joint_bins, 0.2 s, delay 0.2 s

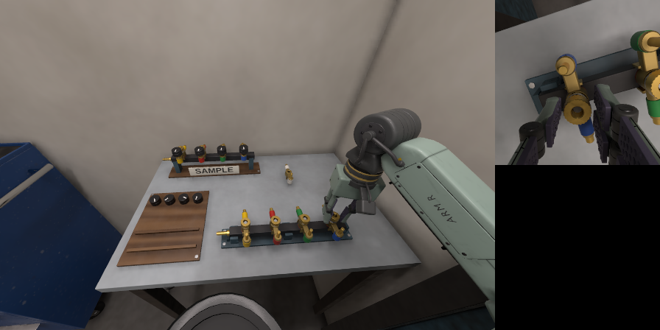R joints 119 93 -61 121 -71 113 -143, 408 -325 87, 0 0 -100, 51 86 0, 31. Torso joints 587. Base. Camera 237 -26 468, 73 -23 -64, -30 -95 0

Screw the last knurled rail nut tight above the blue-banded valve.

129 130 127 128 129 126 202 42 128 128 128 128
